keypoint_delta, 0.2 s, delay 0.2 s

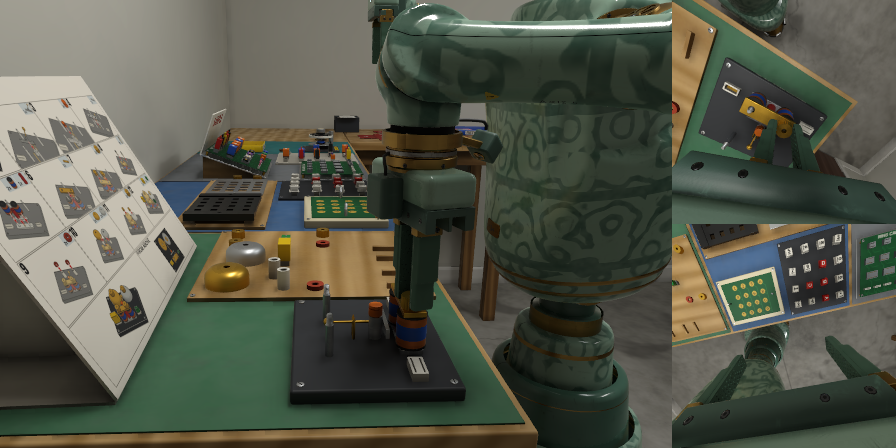R 91 -37 1145, 0 100 0, -6 0 100, 110. L 77 197 472, 0 100 0, 35 0 -94, 21. Base. Camera 266, 0 27 96, 100 -1 0

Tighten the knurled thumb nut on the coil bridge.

R500500500 L500500500505501486494501514 B500500500
